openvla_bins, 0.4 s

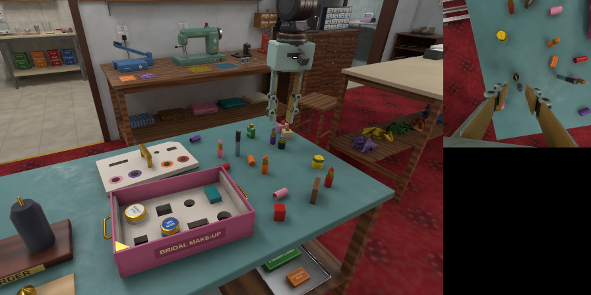R 206 -108 900, -1 87 49, -98 8 -17, 48. Camera 478, 0 -86 -50

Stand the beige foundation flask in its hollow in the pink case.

157 122 169 129 142 135 69
